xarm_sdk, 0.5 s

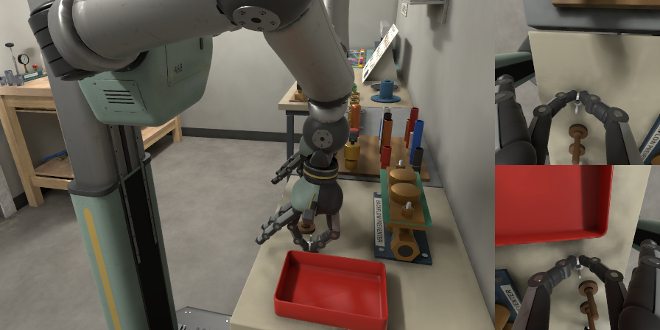R 412 -129 22, -9 1 -100, -100 -3 9, 0, tips 0 -9 145, 23 95 136, 0 8 146, -23 94 137. L 386 114 21, -9 0 -100, 100 -3 -9, 0, tips 0 10 145, 23 -96 135, 0 -7 147, -23 -95 135. Base. Camera 483 -725 468, -28 86 -42, 96 28 -5
right.set_servo_cartesian([411.7, -129.3, 21.6, 175.0, 0.4, -88.6])
right.set_gripper_position(0)
right.move_thumb(0.0, -9.2, 145.1)
right.move_index(23.0, 94.9, 135.6)
right.move_middle(0.0, 8.2, 146.4)
right.move_ring(-23.0, 93.9, 136.6)
left.set_servo_cartesian([386.4, 113.9, 20.6, -174.8, -0.1, 88.3])
left.set_gripper_position(0)
left.move_thumb(0.0, 10.5, 144.7)
left.move_index(23.0, -95.5, 135.1)
left.move_middle(0.0, -6.7, 146.8)
left.move_ring(-23.0, -95.4, 135.4)
base.move(0.0, 0.0, 0.0)

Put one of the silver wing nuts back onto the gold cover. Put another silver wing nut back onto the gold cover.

right.set_servo_cartesian([431.5, -126.1, 97.1, 175.1, 0.5, -89.1])
right.set_gripper_position(4)
right.move_thumb(0.0, -4.6, 143.3)
right.move_index(23.0, 90.2, 138.3)
right.move_middle(0.0, 1.1, 143.4)
right.move_ring(-23.0, 92.9, 136.6)
left.set_servo_cartesian([403.6, 113.4, 88.9, -174.8, -0.1, 88.7])
left.set_gripper_position(3)
left.move_thumb(0.0, 5.9, 143.1)
left.move_index(23.0, -93.3, 136.0)
left.move_middle(0.0, 0.5, 144.0)
left.move_ring(-23.0, -88.4, 139.5)
